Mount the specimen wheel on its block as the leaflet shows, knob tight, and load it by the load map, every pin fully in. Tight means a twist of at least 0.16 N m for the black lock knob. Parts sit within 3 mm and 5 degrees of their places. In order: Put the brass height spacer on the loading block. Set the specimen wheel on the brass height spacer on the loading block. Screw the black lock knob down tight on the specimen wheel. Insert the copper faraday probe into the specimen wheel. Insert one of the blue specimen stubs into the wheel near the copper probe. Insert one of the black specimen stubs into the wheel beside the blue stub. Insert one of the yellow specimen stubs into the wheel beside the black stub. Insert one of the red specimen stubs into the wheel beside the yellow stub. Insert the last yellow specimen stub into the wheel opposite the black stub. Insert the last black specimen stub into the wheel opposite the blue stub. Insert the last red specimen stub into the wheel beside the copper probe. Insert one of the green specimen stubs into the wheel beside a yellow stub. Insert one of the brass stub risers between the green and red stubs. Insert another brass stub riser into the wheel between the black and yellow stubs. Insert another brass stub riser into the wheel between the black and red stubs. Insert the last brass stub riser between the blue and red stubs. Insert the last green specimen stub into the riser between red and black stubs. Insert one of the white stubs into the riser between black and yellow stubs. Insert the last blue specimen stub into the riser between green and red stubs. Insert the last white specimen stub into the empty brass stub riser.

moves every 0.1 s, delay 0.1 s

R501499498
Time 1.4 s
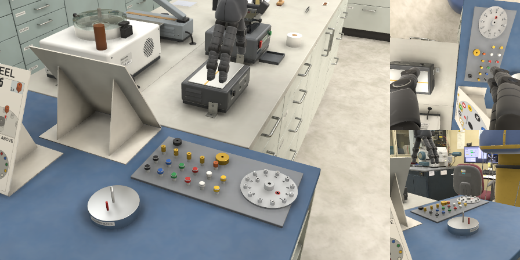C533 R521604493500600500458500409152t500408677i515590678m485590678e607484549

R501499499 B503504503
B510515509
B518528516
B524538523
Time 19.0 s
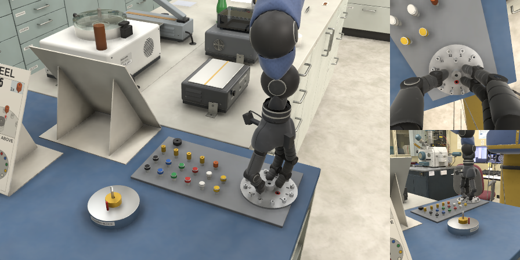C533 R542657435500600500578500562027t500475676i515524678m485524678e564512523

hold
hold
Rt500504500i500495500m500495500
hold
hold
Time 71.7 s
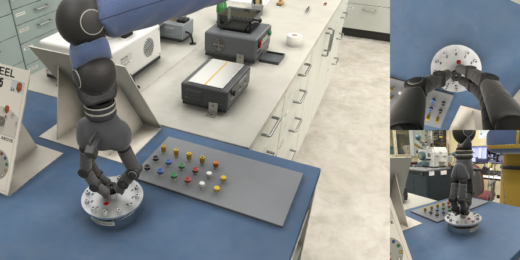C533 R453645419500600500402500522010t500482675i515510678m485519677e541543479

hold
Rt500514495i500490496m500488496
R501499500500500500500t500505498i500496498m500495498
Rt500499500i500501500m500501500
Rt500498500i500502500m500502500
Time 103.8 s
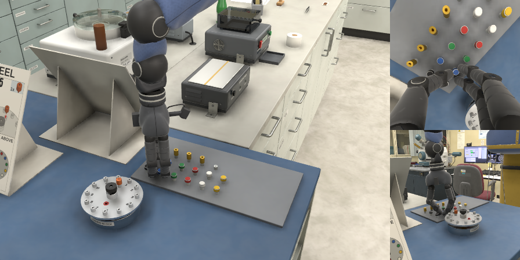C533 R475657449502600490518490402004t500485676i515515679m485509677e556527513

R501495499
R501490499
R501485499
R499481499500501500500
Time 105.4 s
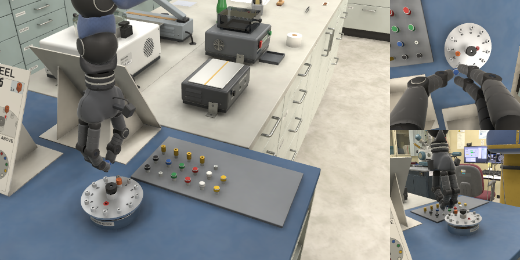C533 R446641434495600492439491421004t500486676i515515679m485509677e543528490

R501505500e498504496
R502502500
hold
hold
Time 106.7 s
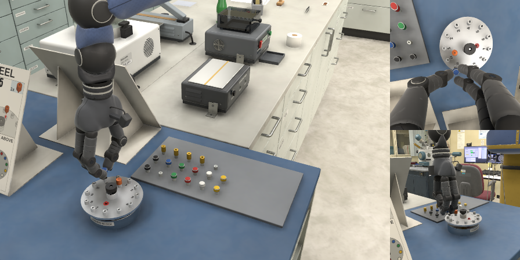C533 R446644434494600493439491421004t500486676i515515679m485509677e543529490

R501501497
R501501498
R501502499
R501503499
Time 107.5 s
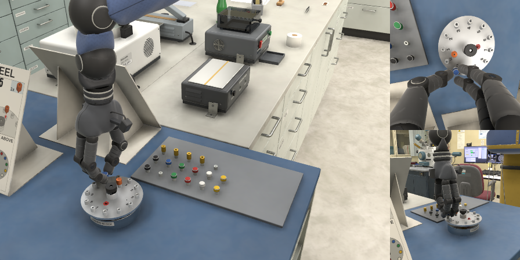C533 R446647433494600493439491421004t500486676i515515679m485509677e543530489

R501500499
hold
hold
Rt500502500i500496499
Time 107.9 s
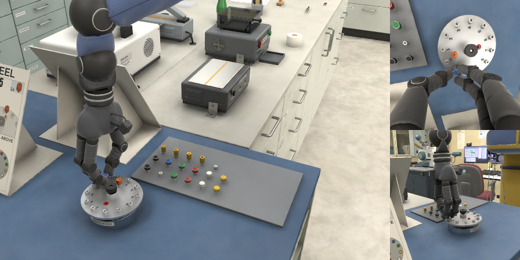C533 R446647433494600493439491421004t500485676i515515678m485509677e543531489

Rt500501500i500499500
Rt500499500i500501500m500501500
Rt500498500i500502500m500503500
Rt500497499i500503499m500504500
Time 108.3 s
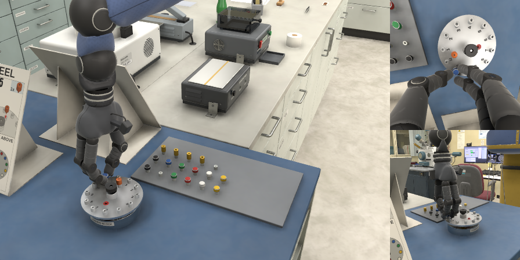C533 R446647433494600493439491421005t500485677i515516679m485509677e543531489

Rt500496499i500504499m500505500
Rt500497500i500503500m500505500
Ri500501500m500505500
R501497499i500499500
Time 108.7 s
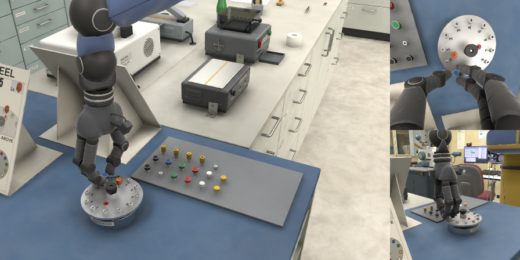C533 R446647433494600493439491421013t500481676i515519678m485514677e543531489

R501493499500501500500m500503501
R502488499500503500500
R505482502500507500500
R510477508500511500500e505490514
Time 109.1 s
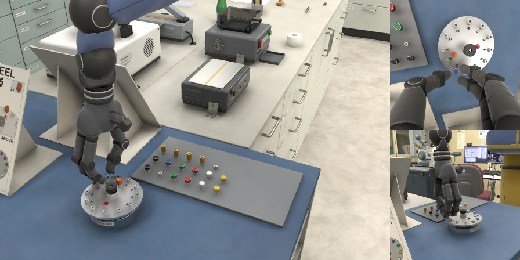C533 R446645433494600493437491423016t500480677i515519678m485518678e543530489

R521480520500518500500e513483529
R532488529500524500500e521489540
R539501535500527500500e526502544
R539511534500527499500
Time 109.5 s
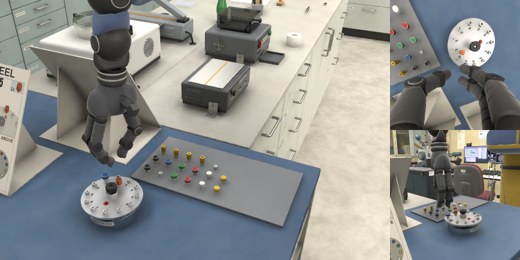C533 R454638441492600495420490440016t500480677i515518678m485518678e550524502

R532521528500522499500
R524524520500517499500
R514522509500509499500
R505514503500503500500
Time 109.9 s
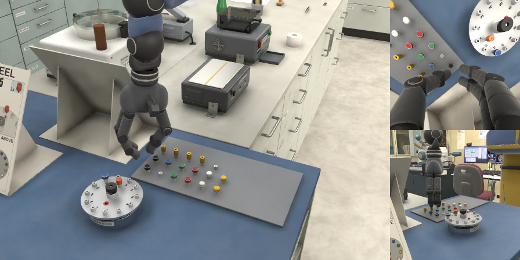C533 R468646454491600497405490470016t500480677i515518678m485518678e560531516

R502507499
R501501499
hold
hold
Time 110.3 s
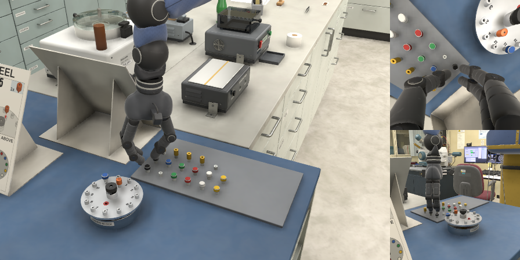C533 R469650455491600497404490472016t500480677i515518678m485518678e561533517

hold
hold
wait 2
R500502498
R500506497
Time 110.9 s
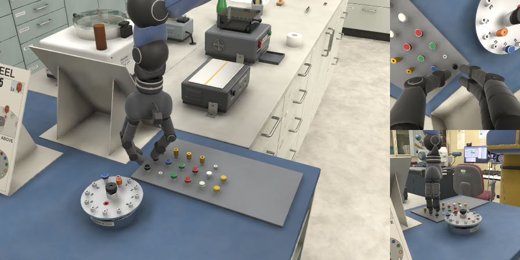C533 R469650455491600497404490472016t500480677i515518678m485518678e561533517

R500510497
R501511498
R501510498
R501508499
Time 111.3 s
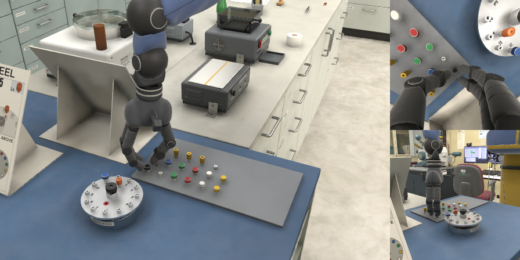C533 R468655454491600497404490472016t500480677i515518678m485518678e560536516

R501504499
R501501499
hold
R501499499
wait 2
Rt500505500i500495500m500495500
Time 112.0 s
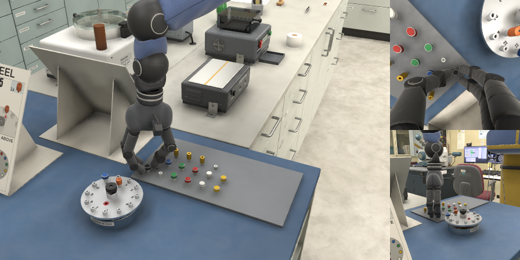C533 R469657454491600497404490472016t500480677i515518678m485518678e560538516

hold
Rt500505500i500495500m500495500
Rt500501500i500499500m500495500
Rm500495500
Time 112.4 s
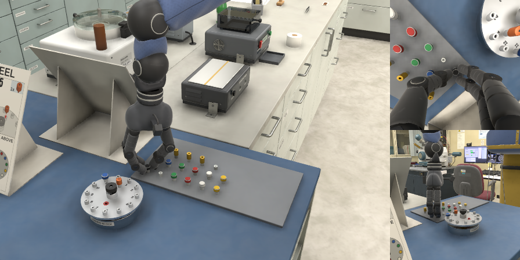C533 R469657454491600497404490472008t500484677i515515679m485513678e561538516

Rm500495500
Rt500504499i500497499m500499499
Rt500505498i500496499m500500499
Rt500505498i500495498m500500499
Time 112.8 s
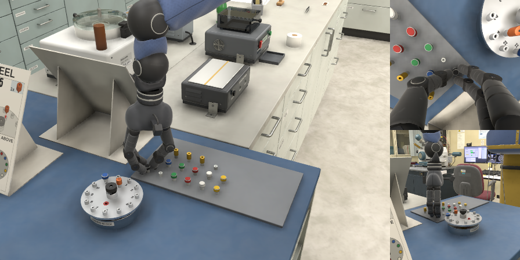C533 R469657454491600497404490472005t500485677i515515679m485509678e561538516

hold
hold
hold
R500495499
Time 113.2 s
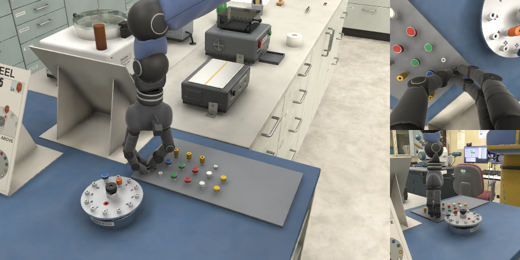C533 R469657454491600497404490472004t500485677i515515678m485509677e561538516

R500490499
R501484499e498491500
R500479498500499500500e497486500
R495473493500491500500e494484496
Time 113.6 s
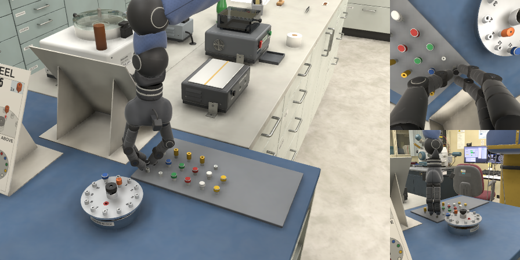C533 R468653454490600497405490472004t500485677i515515678m485509677e561535516

R489469488500482500500e489482490
R483470483500476500500e483480482
R480476480500473499500
R477482477500472500500
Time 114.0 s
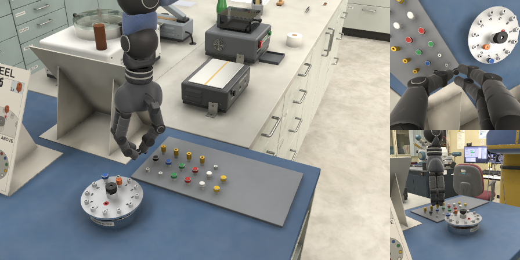C533 R463641449492600495416490447004t500485676i515515678m485509677e557527513

R475487476500472500500
R475492475500472500500
R475495475500473500500
R474497474500473501500
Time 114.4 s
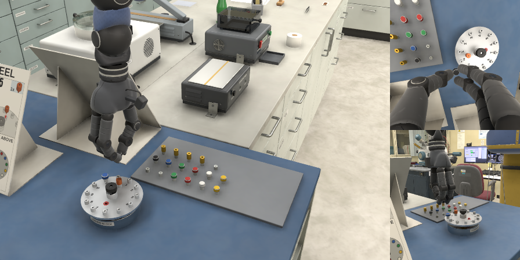C533 R452637439495600492444490418004t500485676i515515678m485509677e548522501

R474499474501473501500e476494451
R477506476501476501500e480499452
R482512480500482501500
R490514489500490501500
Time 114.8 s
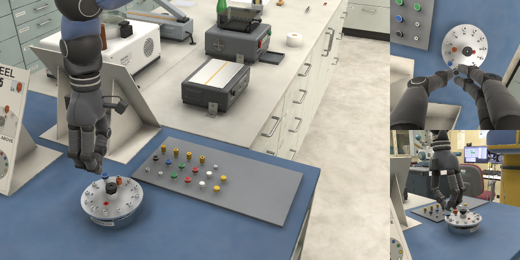C533 R442639430498600491477490403004t500485676i515515678m485509677e539519482

R497511496
R501506500
hold
hold
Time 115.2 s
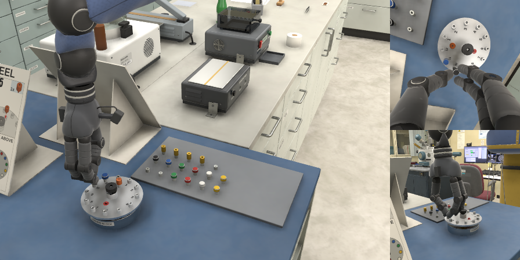C533 R440643428498600490483490402004t500485676i515515678m485509677e537522476

R501499498
hold
hold
hold
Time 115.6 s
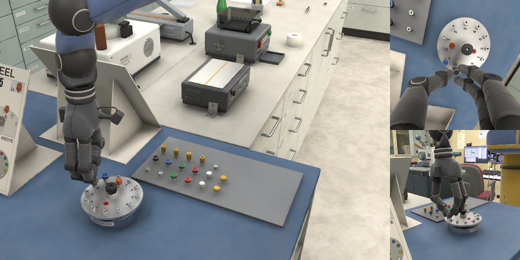C533 R440643428498600490483490402004t500485676i515515678m485509677e537522477

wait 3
R501499499
R501500500500499500500
R501502500
R501502499
R501503499
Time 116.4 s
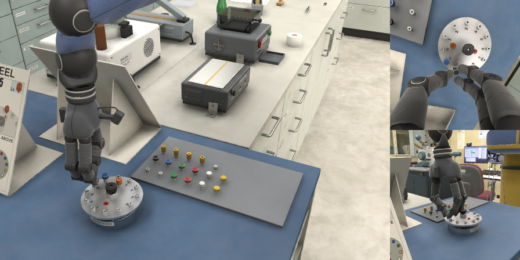C533 R440644428498600490483490402004t500485676i515515678m485509677e538522477

R501503499
R501504499
R501504499
R501503499
